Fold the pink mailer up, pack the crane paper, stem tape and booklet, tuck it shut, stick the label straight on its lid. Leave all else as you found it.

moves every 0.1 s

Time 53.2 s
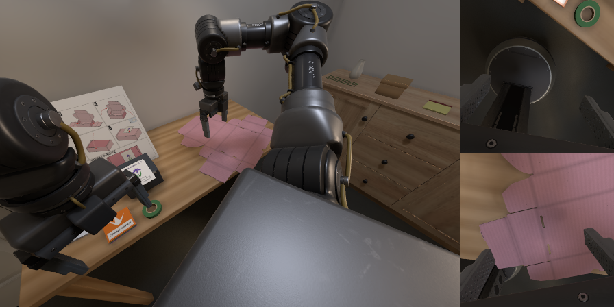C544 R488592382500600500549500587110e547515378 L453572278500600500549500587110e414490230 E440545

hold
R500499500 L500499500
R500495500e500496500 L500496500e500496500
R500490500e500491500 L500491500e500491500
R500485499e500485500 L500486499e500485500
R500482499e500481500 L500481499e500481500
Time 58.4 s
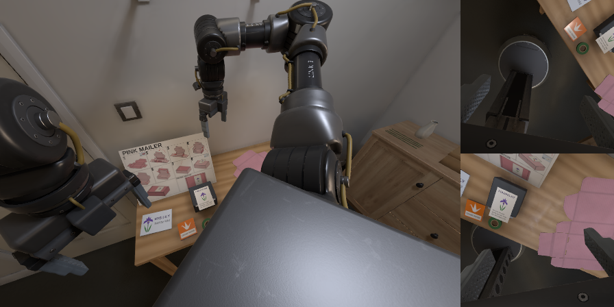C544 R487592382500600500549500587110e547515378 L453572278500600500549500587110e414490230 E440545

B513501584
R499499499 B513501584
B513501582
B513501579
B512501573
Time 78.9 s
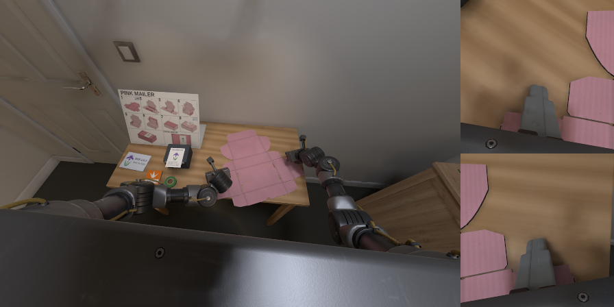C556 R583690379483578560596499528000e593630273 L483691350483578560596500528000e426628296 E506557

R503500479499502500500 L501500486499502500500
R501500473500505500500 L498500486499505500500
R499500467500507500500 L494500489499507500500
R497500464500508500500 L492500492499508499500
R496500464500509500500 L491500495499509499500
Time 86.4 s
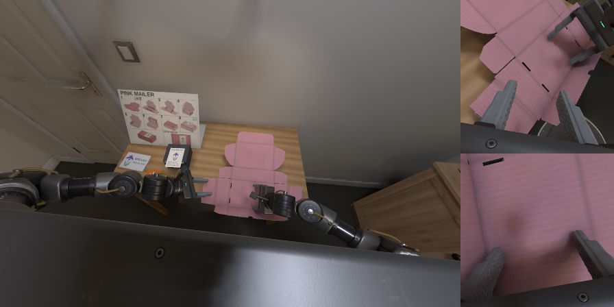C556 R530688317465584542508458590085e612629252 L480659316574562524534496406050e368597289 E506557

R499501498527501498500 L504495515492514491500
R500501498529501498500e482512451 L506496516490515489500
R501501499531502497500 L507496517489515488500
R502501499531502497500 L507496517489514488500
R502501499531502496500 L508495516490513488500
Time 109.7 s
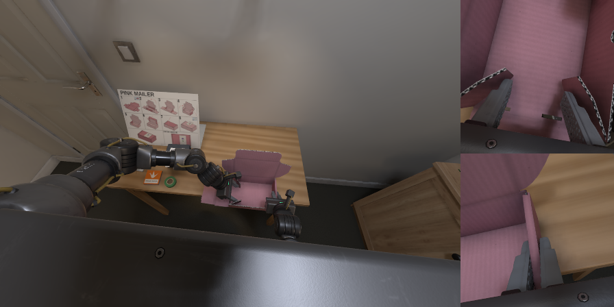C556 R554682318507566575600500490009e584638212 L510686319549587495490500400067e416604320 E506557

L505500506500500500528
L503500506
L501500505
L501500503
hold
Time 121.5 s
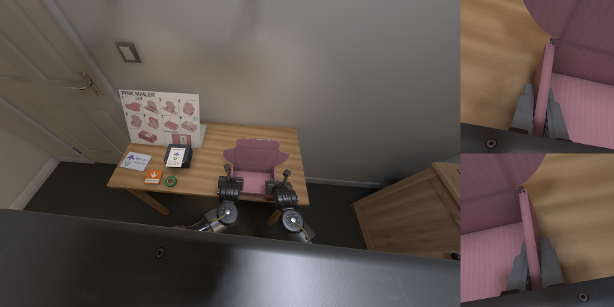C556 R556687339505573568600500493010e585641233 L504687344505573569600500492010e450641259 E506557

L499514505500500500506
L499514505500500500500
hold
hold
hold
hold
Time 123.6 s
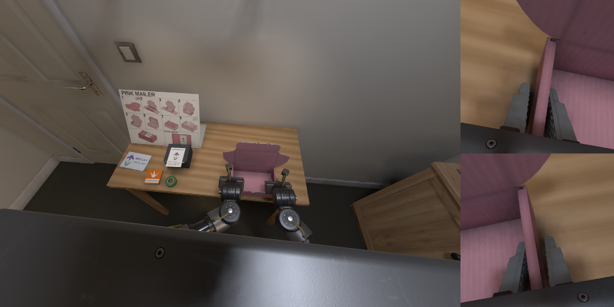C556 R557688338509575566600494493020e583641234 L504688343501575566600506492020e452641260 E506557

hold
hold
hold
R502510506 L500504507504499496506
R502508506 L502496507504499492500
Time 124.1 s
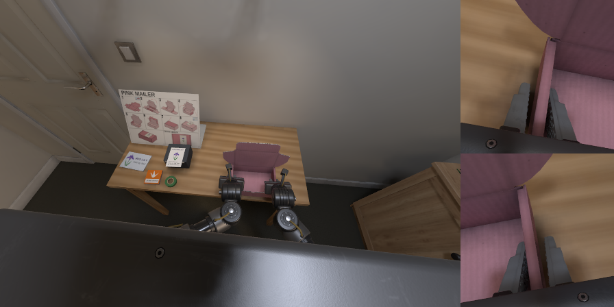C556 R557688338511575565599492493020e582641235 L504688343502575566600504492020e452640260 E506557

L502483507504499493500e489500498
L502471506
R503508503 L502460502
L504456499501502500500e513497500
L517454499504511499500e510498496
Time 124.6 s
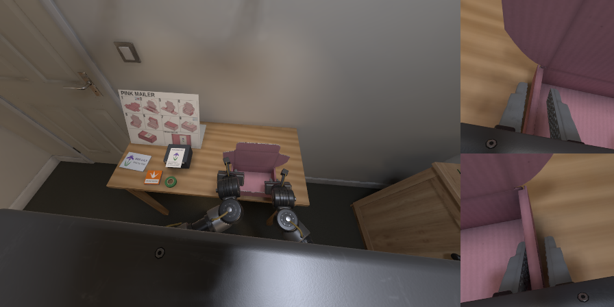C556 R557688337511574566599492493020e582641234 L505672343507572569600500491026e452640260 E506557

L530454499507520498500
L537455501510526498500
L536458507509526497500
L526470527506518498500
L515485548503509499500
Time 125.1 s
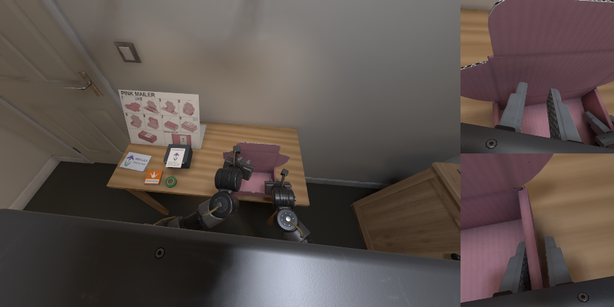C556 R557688338511574566599492493020e583641234 L519653349533563570591500458026e448640265 E506557

L508504559
L505517557
L503522543
L502521529
L501514516
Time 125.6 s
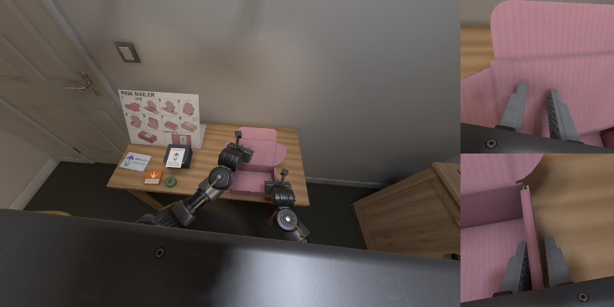C556 R557688338511574566599492493020e582641234 L521660369534562570590500456025e451638274 E506557

R501508502503500500506 L499506505
R499503502503500504500 L498492491
R497497503503500508500 L496483476
R498485507503500507500 L490484458
R499472510 L481492445500501501500
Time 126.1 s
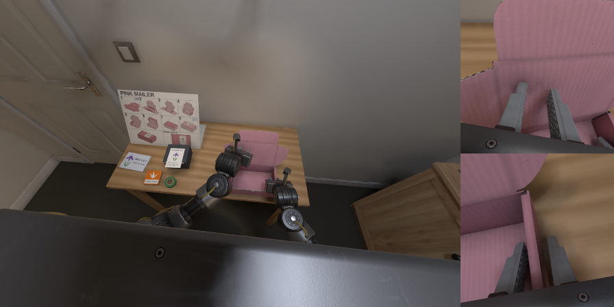C556 R556685338505574567600500492026e583641231 L518654357534562570590500456026e448639270 E506557

R499460506 L465504443499503501500
R499456500502498500500e510498507 L451512453499504501540e441505463
R503467494502492500500e531493498 L446516468498505502540e434499471
R508483491501485500500e551486490 L450515481498506503540e434493483
R512495489501481501500e563479489 L454514489498507503540e435487492
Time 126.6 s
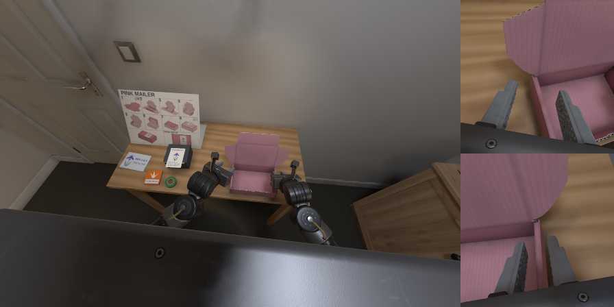C556 R559670337497572569600500505026e594638233 L497659340537565566586502449056e423640256 E506557

R515497488501477502500e572471499 L450514492498509504540e427479502
R516496488501473502524e572465508 L442515492497511504540e420470511
R518495490501470502500e570460516 L432516494496513505530e415458520
R518494493500468502500e561459520 L428517496495515506500e419450524
R521493497500468502500e551459523 L427516499495518508500e428444525
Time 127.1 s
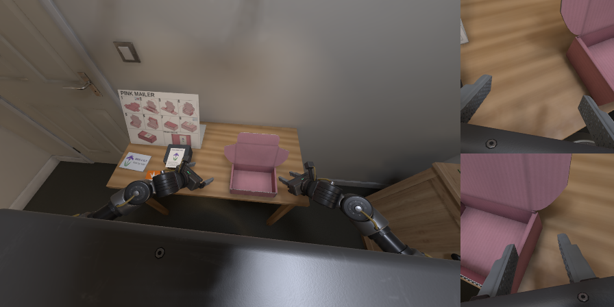C556 R566667333465570562588501548050e625623236 L468666337544571555574506433107e386625260 E506557

R524493498500468502500 L428515500494520509500
R525493499501468502500 L427515502494522510500
R524492499501468502500 L426514503493524510500
R524491501501468502500 L425513504492526511500
R525491503501468502500 L425512505492528512500
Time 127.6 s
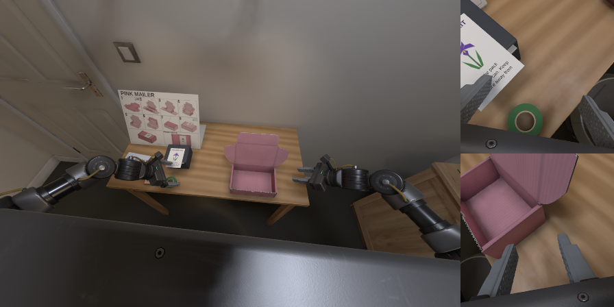C556 R577663334436568537552501586050e640607248 L432673338547584529542508409107e363601270 E506557

R527491505501468502500 L428511505492529512500
R527491506500469501500 L431510505492529513500
R524490507500473501500 L442508504493525512500
R518492506500478501500e496475549 L455506503494520509500
R511495504500486501500e497480532 L474504501496513506500
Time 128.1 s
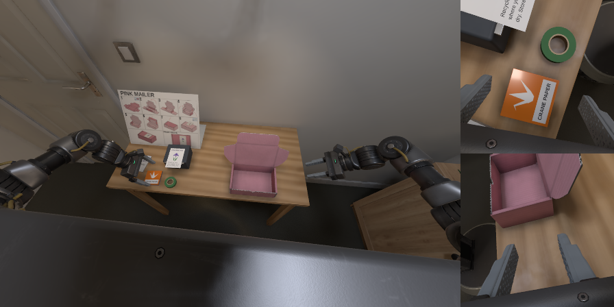C556 R588659336425566507510500600050e641595271 L404677339538592501501501400107e362591283 E506557

L489502501
hold
hold
hold
hold
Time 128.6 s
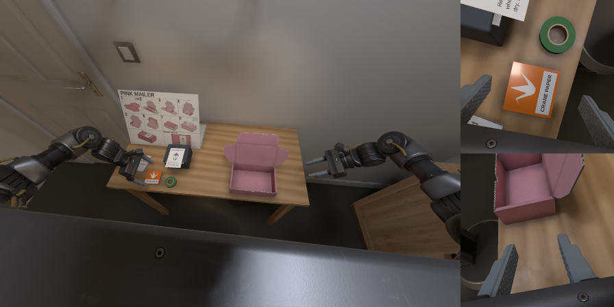C556 R589658337425566505507500600050e640593275 L403677340536593499498500400107e363590286 E506557

R500500501 L500512502500500499500
L500524503
L500531502
L500529502
L500523500
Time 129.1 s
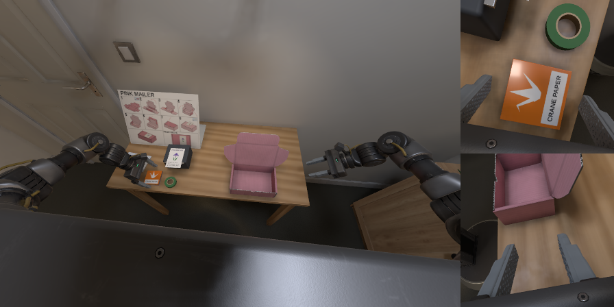C556 R589658337425566505507501600050e640593275 L403687341537593499498500400107e367595288 E506557

L500517500501500500460
L500509499500500500460
L500504499500500500460
L500500500500499500460
L500499500500499500460
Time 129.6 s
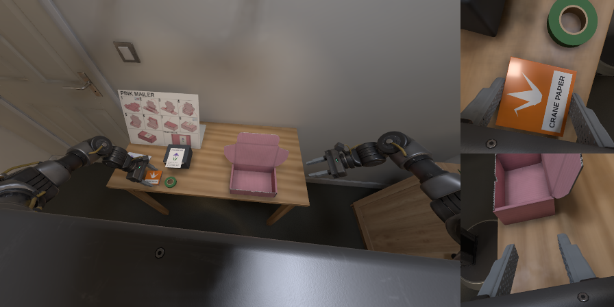C556 R589658337425566505507501600050e640593275 L403691341538593499499500400076e369598289 E506557

L500499500500500500460
L500497500500500500490
L500484500500500500490
L503469500500500500490
L520458499
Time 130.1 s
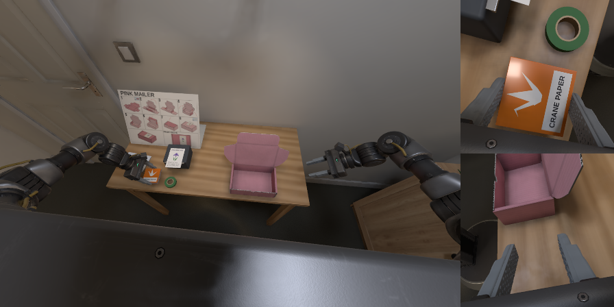C556 R589658337425566505507501600050e640593275 L404684341537593500499500400076e367595288 E506557

L539458498
L557466497
L565476497
L574483497e520508523
L578487498501502498500e524504531
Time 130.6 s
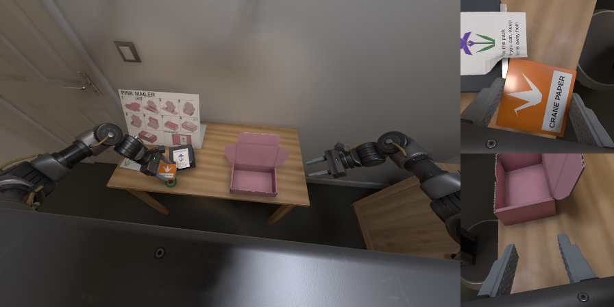C556 R589658337425566505507500600050e641593276 L432671340537593500499500400076e370595292 E506557

R502501500 L576491497e530506534
L574494497e535508535
L571497496499501500500e541511534
L571498496500502500500e545509535
L571500496e549508533
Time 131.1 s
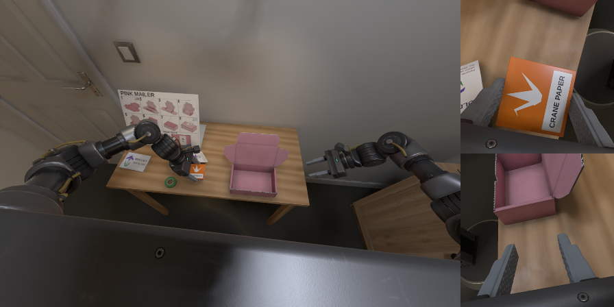C556 R589658337425566505507501600050e641592275 L467669338537593499496500400076e387599308 E506557

L572500497500501500500e553509530
L572500496500501500500e558510526
L571500496500502500500e559503527
L571500496e562499525
L571500497500502500500
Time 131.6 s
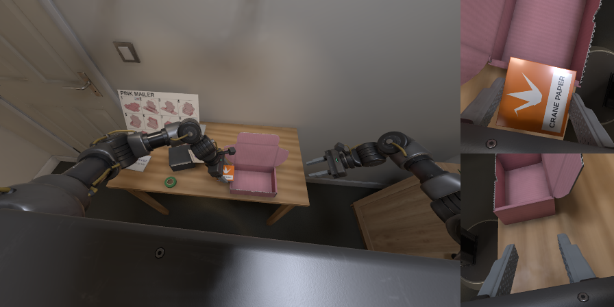C556 R589658337425566505507501600050e640593275 L501669336537593498494500400076e414601322 E506557

L572500496500502499500
L569500496
L557501496501501500500
L543501497501501500500
L523500499500501500500
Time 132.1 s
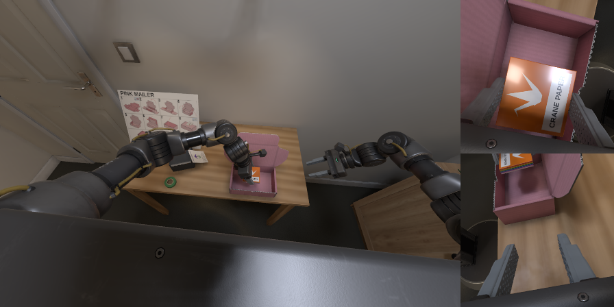C556 R588658337425566505507501600050e640593275 L529670335537593497491500400076e442602325 E506557

hold
hold
hold
hold
hold
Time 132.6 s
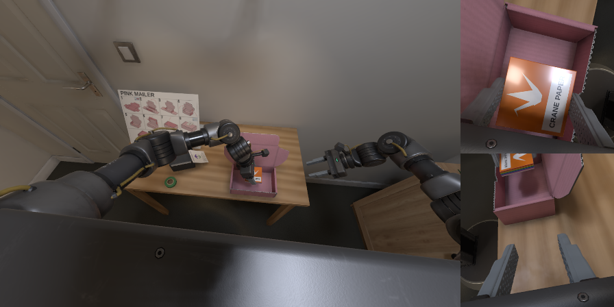C556 R589658337425566505507501600050e640593275 L530670335537593496491500400076e445601325 E506557

hold
L500499499
hold
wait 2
L501516499
L502534499
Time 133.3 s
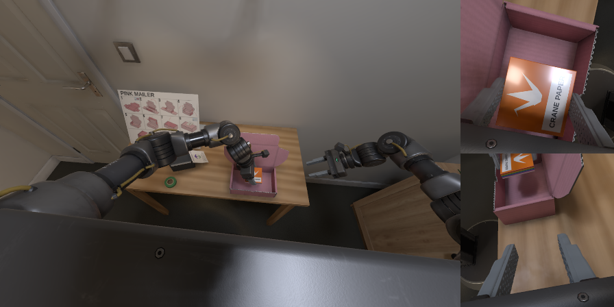C556 R589658337425566505507501600050e640593275 L530673335537593496491499400076e445602325 E506557

L501547499
L501547500
L500536500
L500523500501500500513
L499510500
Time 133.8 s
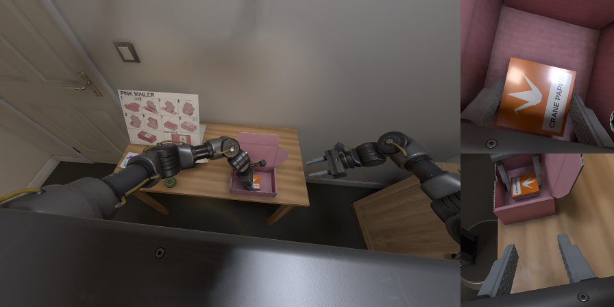C556 R589658337425566505507501600050e640593275 L531689335537593496491500400076e448609319 E506557

hold
hold
L500498501
L500485501
L500470500
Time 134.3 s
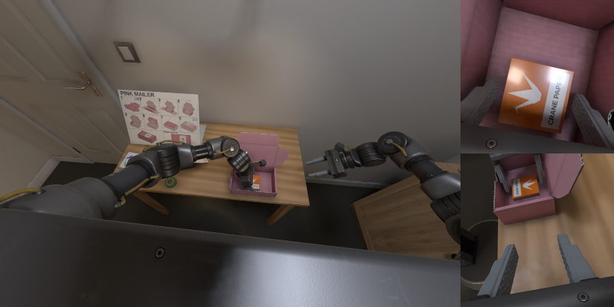C556 R589658337425566505507501600050e640593275 L531687335537593497491500400089e448609319 E506557

L500461500e492485513
L497460500
L481461501
L461465503500499500500
L444475503500498500500
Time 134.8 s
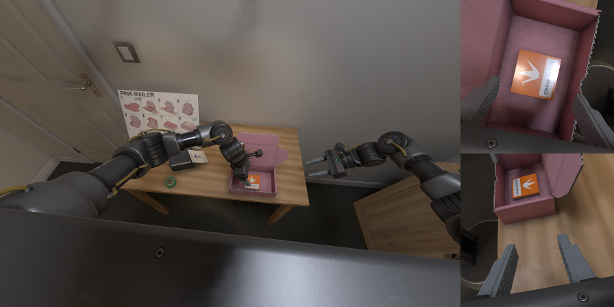C556 R588658337425565505507501600050e640593275 L521669335537593498492501400089e438602325 E506557

L435485503499497500500
L431492502499495500500
L431495501499493500500
L432498499499492500500
L432500498500490500500
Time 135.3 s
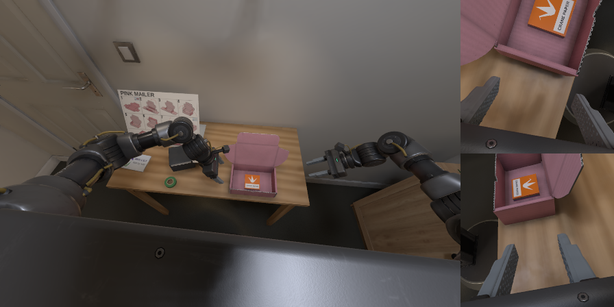C556 R589658337425565505507501600050e640593275 L489665336538593501503500400089e408600320 E506557

L432501493500488500500e436491471
L433501489500487500500e437488467
L433501486499485500500
L434502486500483500500
L433503491500480500500
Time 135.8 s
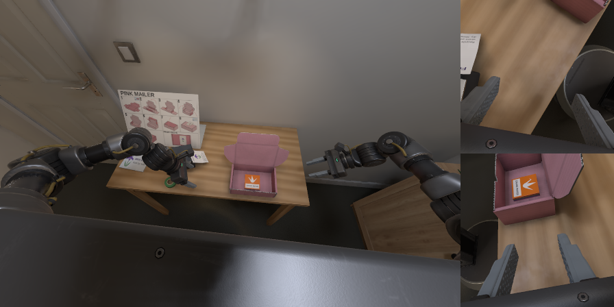C556 R589658337425566505507501600050e640593275 L457666330536593511527500404089e378595303 E506557

L433506497500478500500
L436514506500476500500
L441523511500476500500
L452525513500480500500
L466520511500485500500
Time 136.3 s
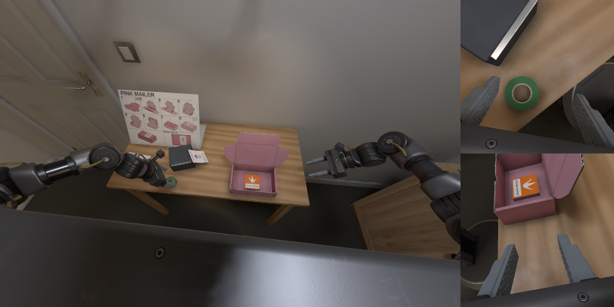C556 R589658337425566505507501600050e641593275 L431673333530593521558500418089e361588285 E506557

L482512507500491500500
hold
hold
L500500500
hold
L500507500
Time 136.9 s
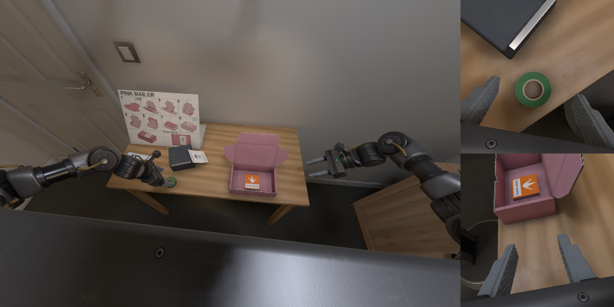C556 R589658337425566505507501600050e640593275 L426676335529593524564500423089e360588283 E506557

L501518500
L501528500
L500532500
L500529500
L499521500
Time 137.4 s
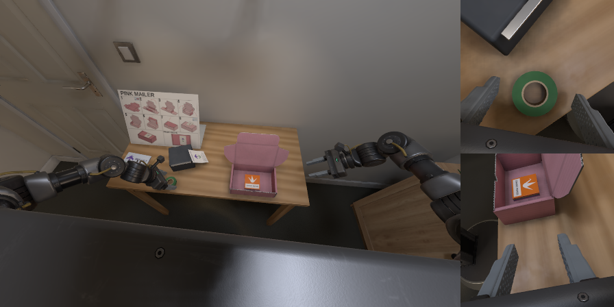C556 R589658337425566505507501600050e640593275 L426688335529593523564499423089e364595282 E506557

L500512500501500500460
L500505500501500500460
L501501500500500500460
L500499500500500500460
L500500500500500500460
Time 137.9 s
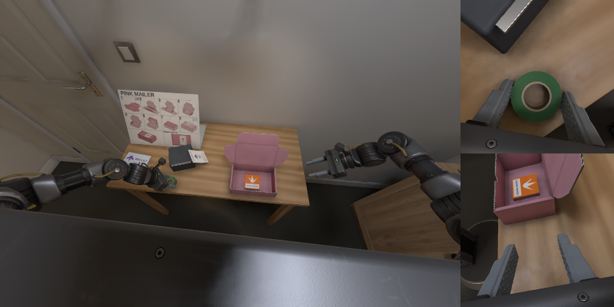C556 R589658337425566505507501600050e640593275 L426691335529593524564500423057e365597282 E506557

L500500500500500500490
L500491500500500500490e497493503
L500476500500500500490e492485504
L507460498e490480505
L519451493
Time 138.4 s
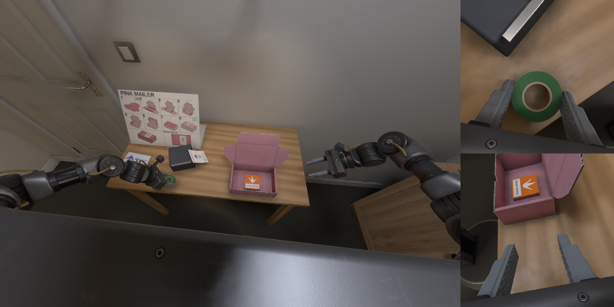C556 R589658337425566505507501600050e641593275 L427683335529593524564500423056e362592283 E506557

L536451488500501500500
L549459486500502500500
L561471489500503500500
L566485496499504500500
L569494504499505500500
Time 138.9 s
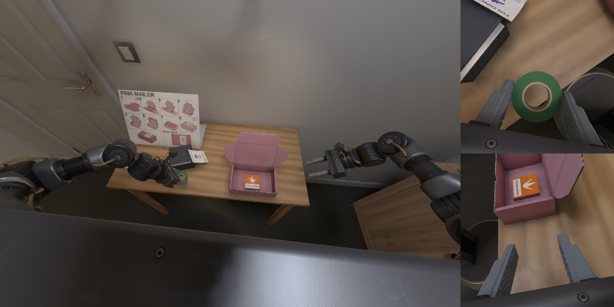C556 R589658337425566505507500600050e640593275 L450666330530593524562500421056e371595294 E506557

L570497510499506500500
L569498513500507500500e562516544
L569499513500507500500
L569499510500508500500e564506536
L570500505500509500500e564499534
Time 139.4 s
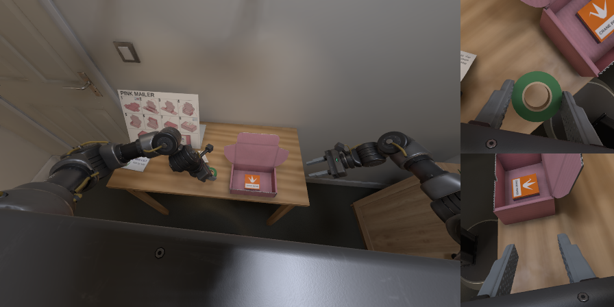C556 R589658337425566505507501600050e640593275 L483666336532593519552499415056e400603314 E506557

L569501501501510500500e564497529
L568503499501511500500
L569505498500512500500
L569506497500513500500
L562507496500512500500
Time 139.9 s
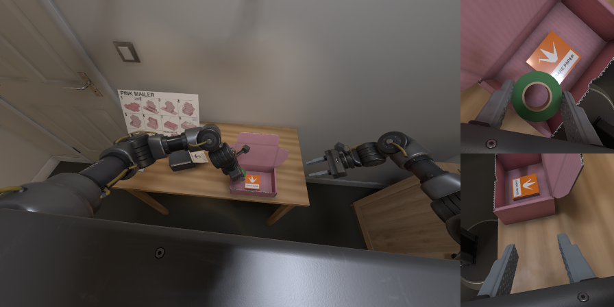C556 R589658337425566505507501600050e640593275 L517668336535593513535500406056e431603324 E506557

L549506496500510500500
L532504497500506499500
L514501498
hold
hold
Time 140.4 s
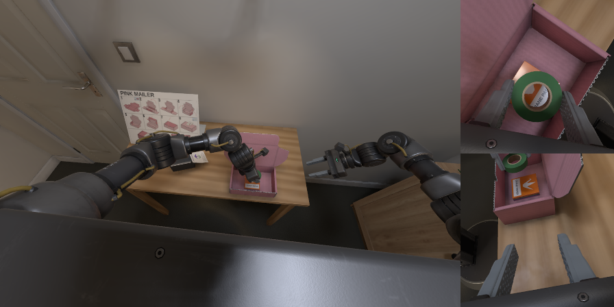C556 R589658337425566505507501600050e640593275 L531669334536593510526500403056e444603324 E506557

hold
L501515501
L502529501
L502539500
L501537501501500500500e503512490
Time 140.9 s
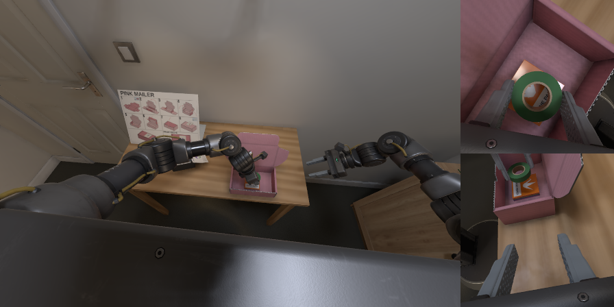C556 R589658337425566505507501600050e640593275 L532678335536593509526499403056e445606321 E506557

L499529500e502508493
L499518500501500500514
L500509500
hold
hold
